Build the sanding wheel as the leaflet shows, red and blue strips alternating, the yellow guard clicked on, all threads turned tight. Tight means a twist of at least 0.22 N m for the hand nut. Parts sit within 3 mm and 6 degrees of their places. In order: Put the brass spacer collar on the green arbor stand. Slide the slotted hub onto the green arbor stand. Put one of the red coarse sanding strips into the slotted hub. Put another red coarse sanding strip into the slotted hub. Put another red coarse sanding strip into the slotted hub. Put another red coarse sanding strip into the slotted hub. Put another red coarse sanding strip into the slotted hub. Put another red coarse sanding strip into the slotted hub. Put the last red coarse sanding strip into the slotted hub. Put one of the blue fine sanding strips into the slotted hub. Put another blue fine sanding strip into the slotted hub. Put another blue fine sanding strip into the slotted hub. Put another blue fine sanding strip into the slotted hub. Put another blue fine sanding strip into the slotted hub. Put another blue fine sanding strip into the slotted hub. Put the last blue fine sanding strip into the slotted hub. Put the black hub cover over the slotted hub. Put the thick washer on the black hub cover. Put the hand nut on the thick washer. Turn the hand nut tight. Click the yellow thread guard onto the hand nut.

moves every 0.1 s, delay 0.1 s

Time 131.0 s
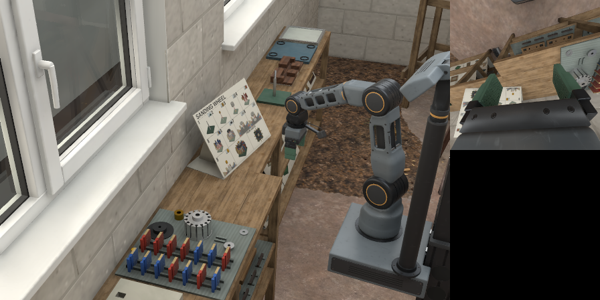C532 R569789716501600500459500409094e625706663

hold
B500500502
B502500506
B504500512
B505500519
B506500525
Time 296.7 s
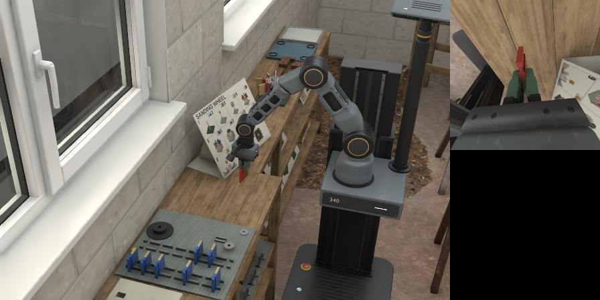C532 R526829751500600500410500543010e583719737

B435500499
B431500499
B429500499
B427500499
B427500499
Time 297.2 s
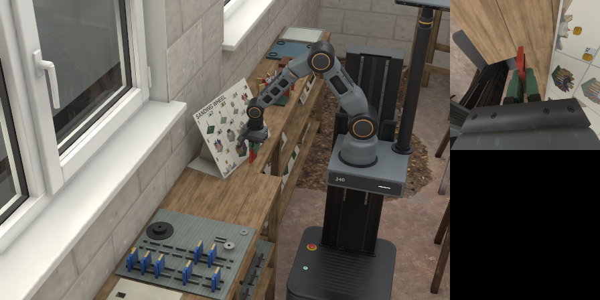C532 R537829786500600500410500543010e594719771

B427500499
B427500499
B430500499
B432500499
B436500499
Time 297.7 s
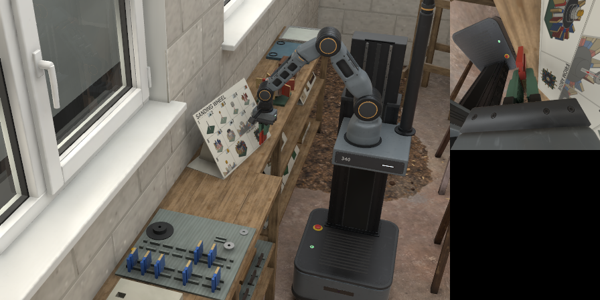C532 R549829823500600500410500544010e606719809

B439500499
B445500499
B449500499
B455500499
B461500499
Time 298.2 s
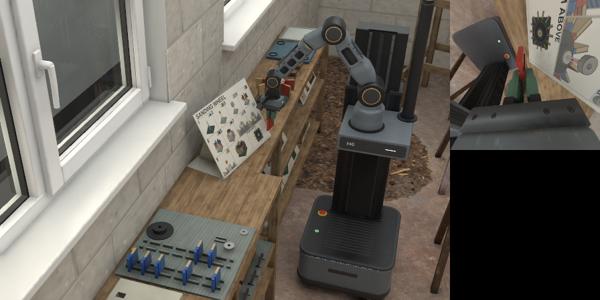C532 R559829853500600500410500544010e616719839

B468500500
B474500500
B482500500
B489500500
hold
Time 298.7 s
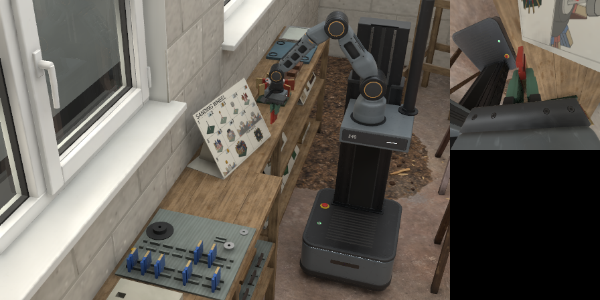C532 R563829867500600500410500544010e621719854

hold
hold
hold
R504497512
R508493526
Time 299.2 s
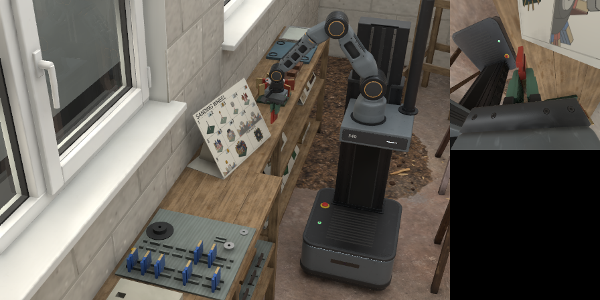C532 R563829867500600500410500544010e622719855

R512488542500501499500
R515485553
R517484560501502499500
R519484563
R518484563501501498500
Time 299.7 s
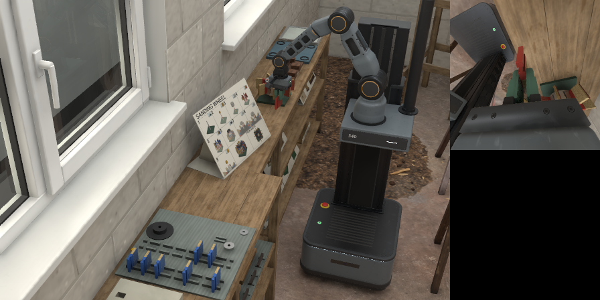C532 R571822893501600500411501546010e627717864

R518485564501501498500
R517487564501501498500
R517488566501501498500
R516491567502502498500
R515495567502502498500
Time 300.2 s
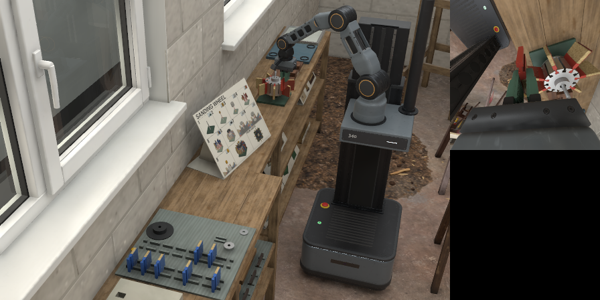C532 R580815927504600501412503548009e631720877

R513498567
R509500567500501499500
R503504562500502500500
R496508556501503502500
R489509541500503504500
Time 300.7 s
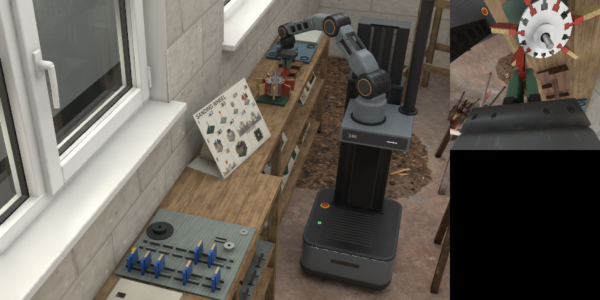C532 R584815962505600501414504551009e629734895

R486508524499503504500
R490504510500502503500
hold
R499500500
hold
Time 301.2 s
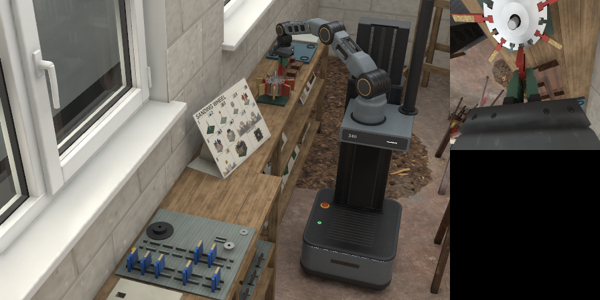C532 R580817971500600500416500554009e627746904

R499501499
R499506500
R499514500500499500500
R499524500
R500530499
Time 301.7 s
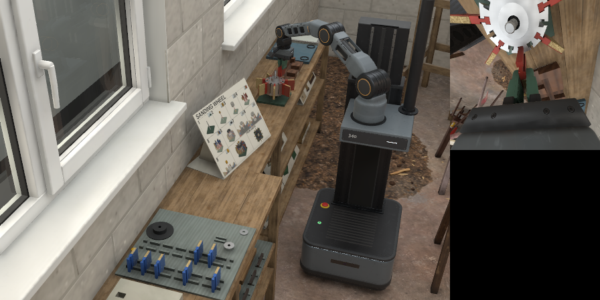C532 R580822971500600500415500553009e626748904

R501531500
R500527500500501500510
R500517500500501500505
R500507499
hold
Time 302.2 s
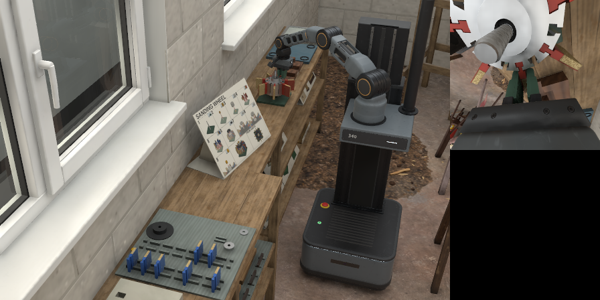C532 R580835971500600500416500554015e624753906

hold
hold
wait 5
R501500501
hold
R501500501
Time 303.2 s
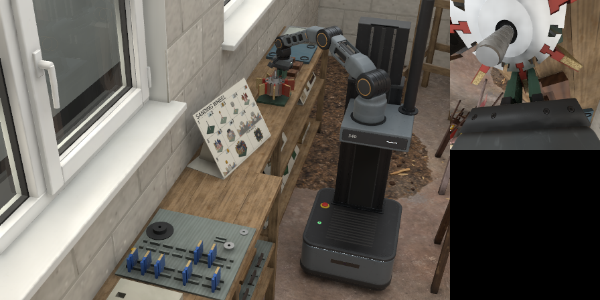C532 R580835971500600500416500554014e625753906

hold
hold
R500490499500500500512
R501479496
R505474486
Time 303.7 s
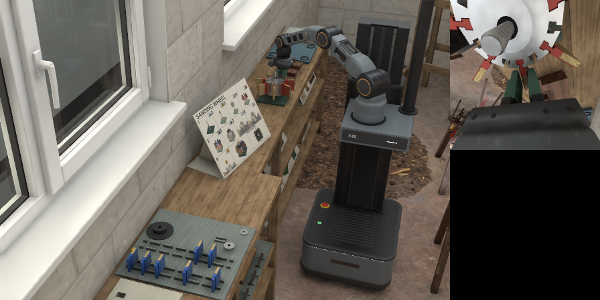C532 R580832971500600500416500554014e625753906

R507476474
R505481459
R501487447501499500500
R495494440
R489498437500498499500
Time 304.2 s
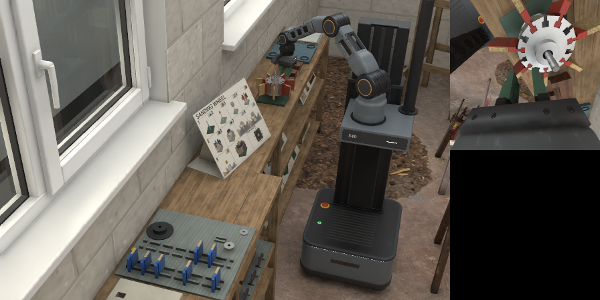C532 R582822951500600502415499553026e629734894

R485501436499498499500
R483503436499498500500
R482504437499498500500
R482504437499497500500
R481504437499497500500
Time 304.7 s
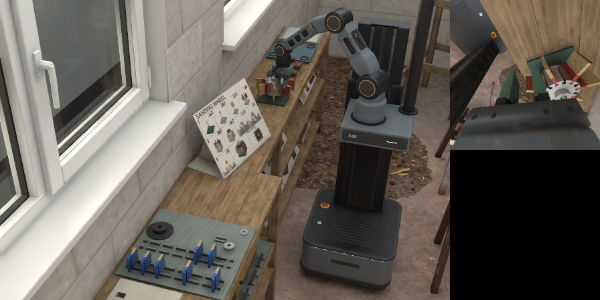C532 R574823917501600501413500550026e628722877

R481505438499498500500
R480505437499498500500
R480505438499497500500
R481505438499497500500
R480506437499498500500
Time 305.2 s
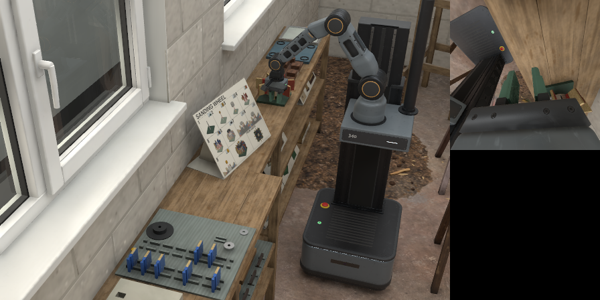C532 R564825884501600501411500546026e624719863

R479506438499498501500
R478506438499497501500
R478506438499497500500
R478507438499498500500
R477507438499498500500
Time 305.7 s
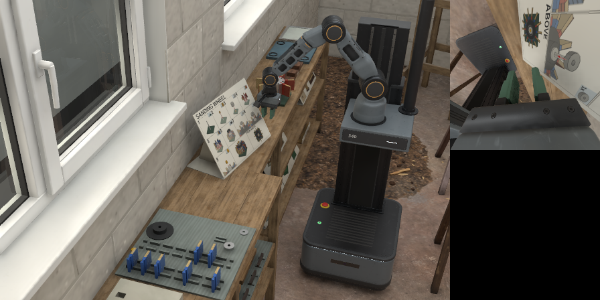C532 R553829851501600501409500542026e617722850

R477507438499497500500
R477507439
R477508438500498501500
R476508439500497501500
R476508439499497500500
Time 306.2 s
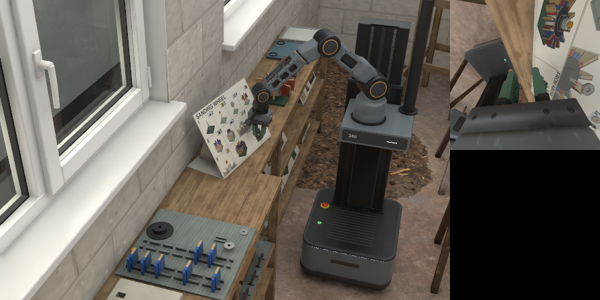C532 R542832818500600501407500538026e609731835

R476508439499498500500
R477508440499498500500
R477508442499498500500
R479508448500498501500
R483507460500498501500
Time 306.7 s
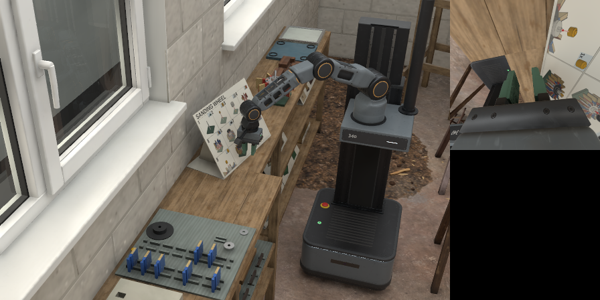C532 R529836787501600501406501534026e601750819

R488505473
R493503487
hold
R499500499
hold
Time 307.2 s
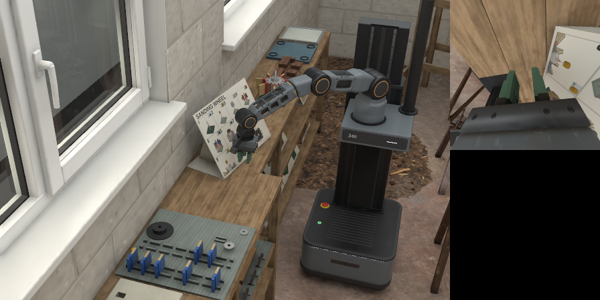C532 R525838777500600501405500533026e598764813

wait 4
R499500501
hold
R500500500
hold
hold
B502500500
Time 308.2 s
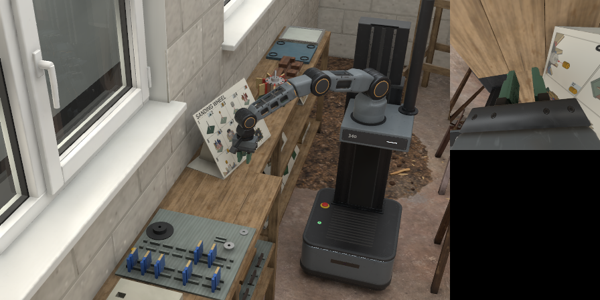C532 R525838777500600501405500533026e598764813

B507500500
B515500500
B523500500
B531500500
B539500500
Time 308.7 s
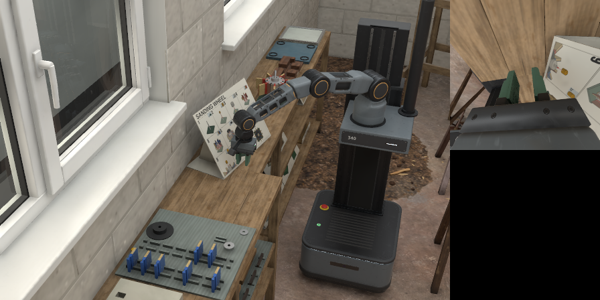C532 R523838771500600500405500533026e596764807

B546500500
B552500500
B558500500
B561500500
B566500500
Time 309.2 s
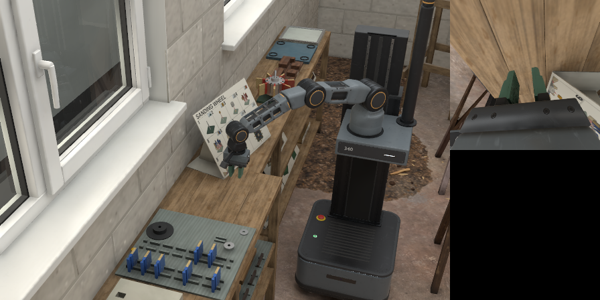C532 R515838747500600501405500533026e588764783

B569500500
B571500500
B571500500
B571500500
B571500500
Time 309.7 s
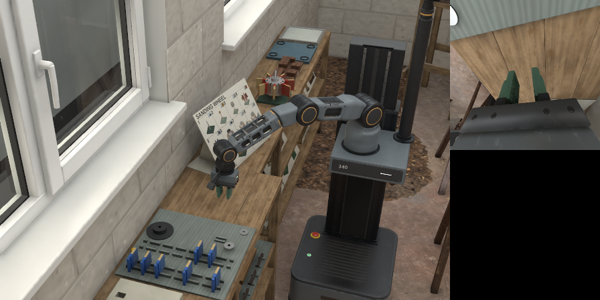C532 R503838712500600501405500533026e576764748

B570500500
B566500500
B562500500
B557500500
B552500500
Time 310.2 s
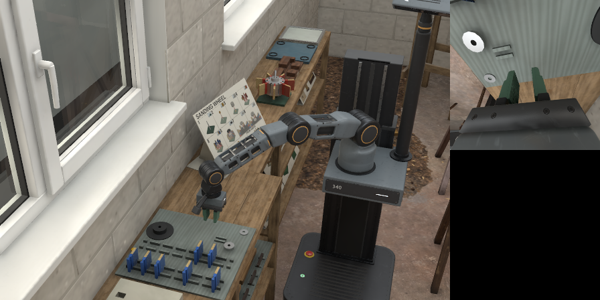C532 R492838677500600501405500533026e564764713

B546500500
B540500500
B533500500
B525500500
B517500500
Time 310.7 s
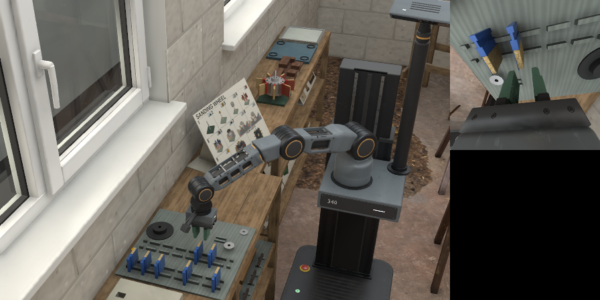C532 R484838655500600501405500533026e557764691

B509500500
hold
hold
hold
hold
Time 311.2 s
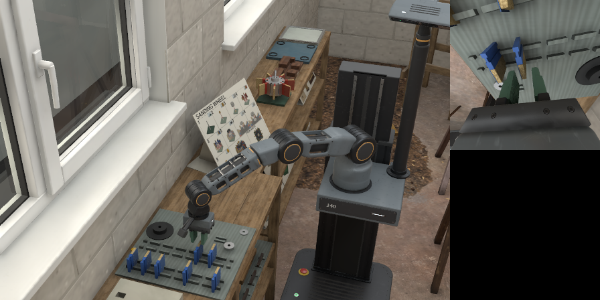C532 R483838651500600501405500533026e555765686

R500506495
R501511491500500500474
R501515492
R500514497
R500509500
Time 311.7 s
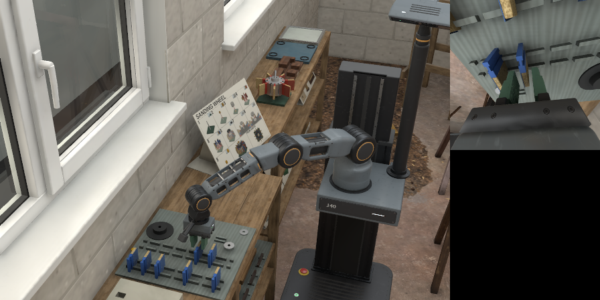C532 R483842648500600501405500533023e555769685

R500503500
R500501500
hold
hold
hold
R500493501
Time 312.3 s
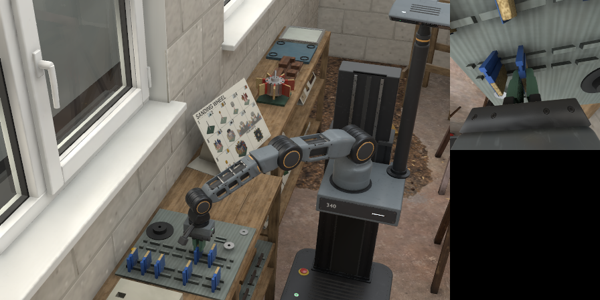C532 R483844648500600501405500533009e555770685

R501484504500499500500
R505479514500495500500
R511481526500491500500
R516482539500486500500
R520483549500482500500
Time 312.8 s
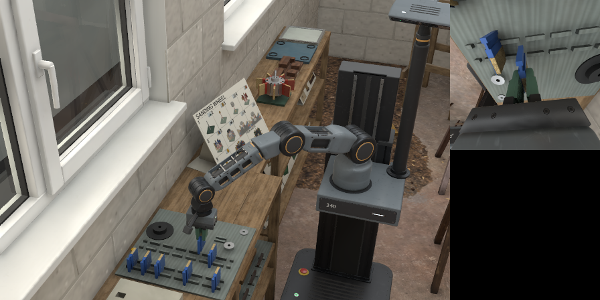C532 R486836656500600500403500523009e557758688

R522485555501481500500
R523487556501480499500
R523489556501480499500
R523490557501480500500
R523490557501480500500
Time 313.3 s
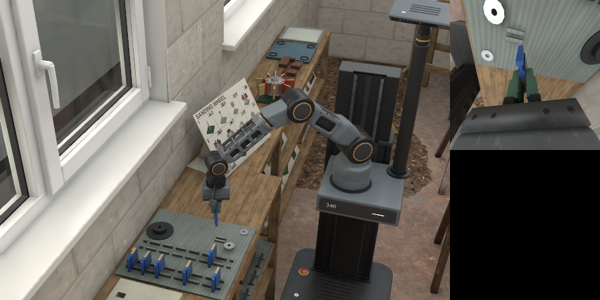C532 R498829685499600500401499487009e565734703

R523490557501479499500
R523490557501479499500
R523491557500480499500
R521491553500482500500
R518492546501484500500
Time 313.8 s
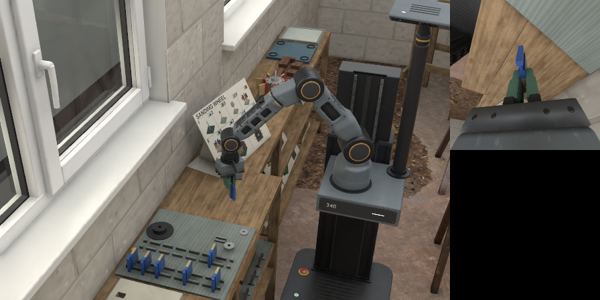C532 R510824715500600499412499452009e575721717

R513494535501487499500
R508497523501492499500
R504499512501496500500
hold
hold
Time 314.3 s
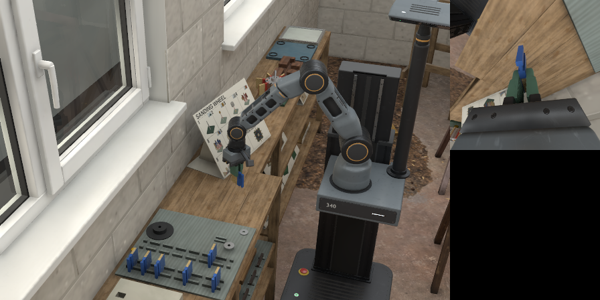C532 R516822729500600500422500438009e581718724

hold
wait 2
R500500499
R500500498
hold
hold
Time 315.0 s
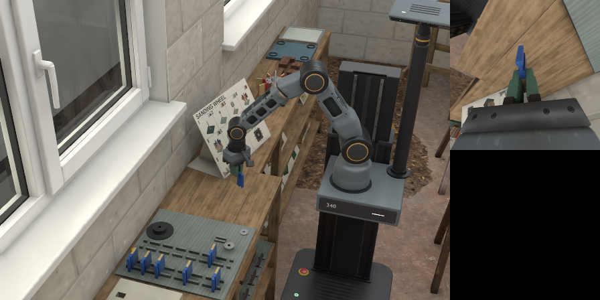C532 R516822728500600501422500438009e581718723

hold
B499500500
B493500500
B485500500
B477500500
B469500500
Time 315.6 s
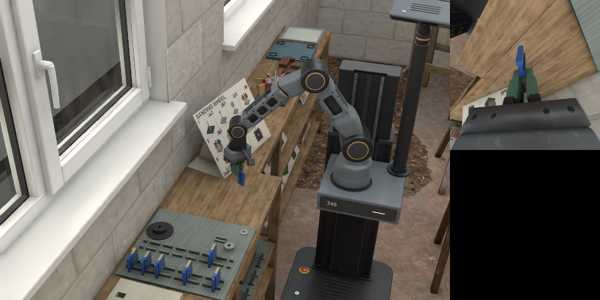C532 R517822732500600501422500438009e582718726

B461500500
B455500500
B449500499
B444500499
B438500499
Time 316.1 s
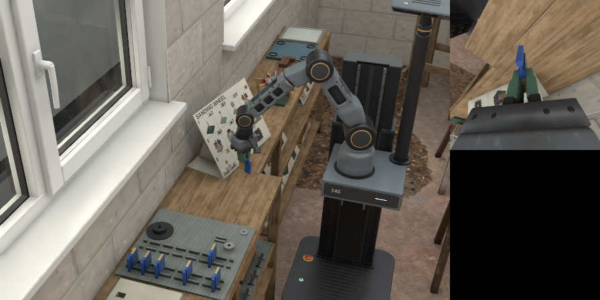C532 R524822755500600501422500438009e589718747

B434500500
B432500500
B429500500
B428500499
B429500499
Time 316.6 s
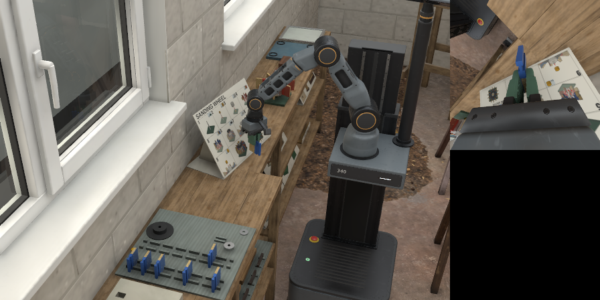C532 R536822790500600500422500438009e600718781

B429500499
B430500500
B433500500
B437500500
B442500500
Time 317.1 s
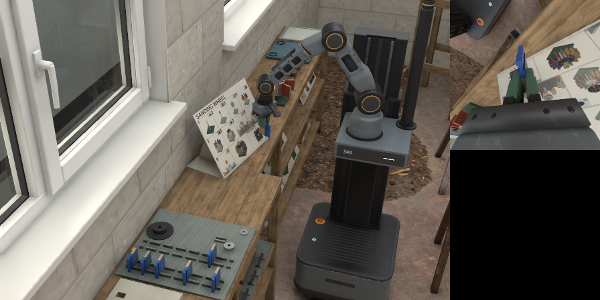C532 R548822825500600500421500438009e612718817

B445500500
B451500499
B457500499
B465500500
B473500500
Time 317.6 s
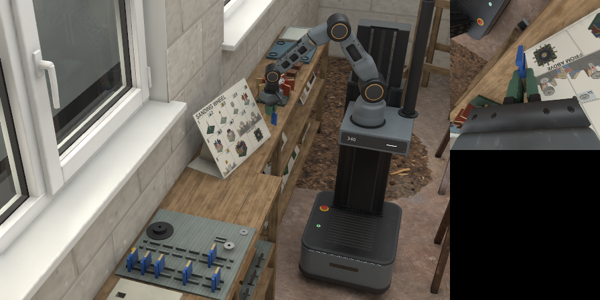C532 R557822851500600500421500438009e621718843

B480500500
B488500500
hold
hold
R500498511500496500500 B500500500
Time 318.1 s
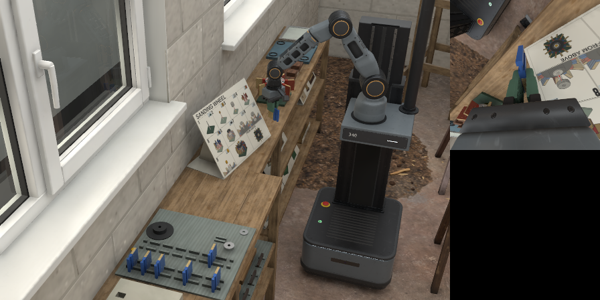C532 R559822857500600500421500438009e624718852

R500495526500492499500
R498493543500488499500
R496493554501484499500
R494492564501481500500
R494492567501480500500
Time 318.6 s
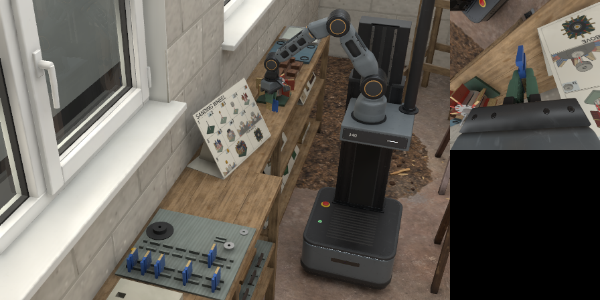C532 R558819877501600500436501423009e624718859

R493493568501479500500
R492494568501479500500
R492494568501479500500
R492495568501479500500
R492497567501480500500
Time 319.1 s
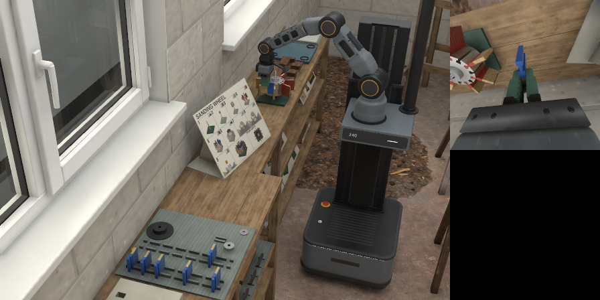C532 R554815914500600500470500405009e620726874

R492499567501480500500
R493502564501480500500
R494506557500482500500
R496507544500487500500
R498506529501492500500
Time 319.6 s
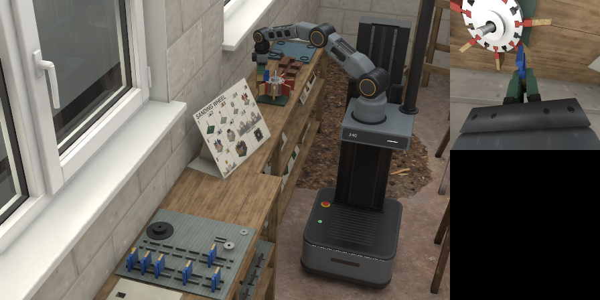C532 R550816947500600500505500400009e614745892

R500503514501496500500
hold
hold
hold
R499502500500499500500
R499505501
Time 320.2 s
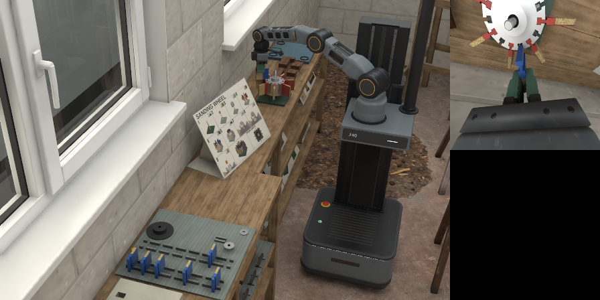C532 R550817952500600500510500400009e613753897

R499509501
R500513501
R500523500
R499531500
R499530500
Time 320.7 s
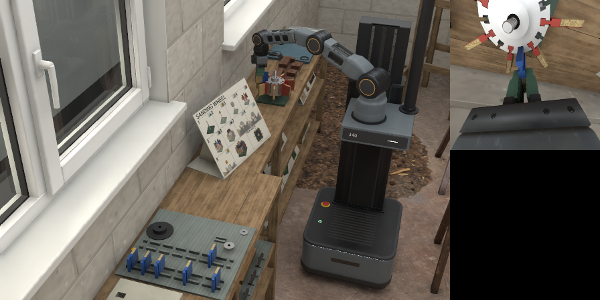C532 R550824952501600500511500401009e612756898

R500524500500500501510
R500515500500500501505
R499508500
hold
hold
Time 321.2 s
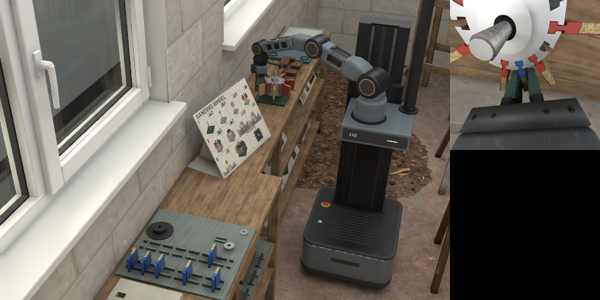C532 R550835953500600500511500401019e611761899

hold
hold
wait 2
R501490499500501500512
R501481496
R502477486500504500500
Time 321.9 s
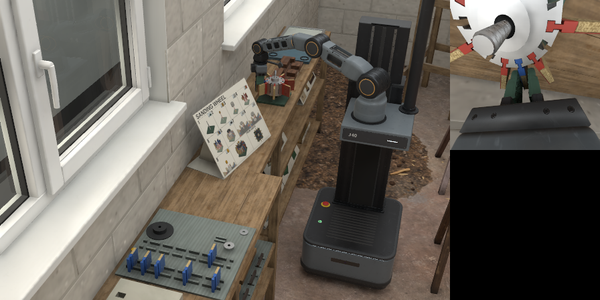C532 R550832952500600500510500401014e611760898

R503481474500507500500
R504484458500512500500
R505487445500515500500
R506491437500517500500
R507494435499518499500
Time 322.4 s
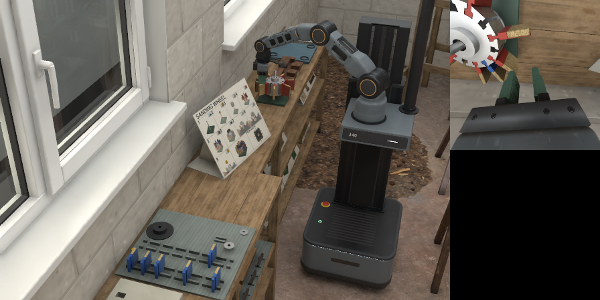C532 R552823932500600501491501400026e614741888

R507496434499519499500
R506497434499519500500
R505498434499519500500
R504499435499519500500
R503500435499518500500
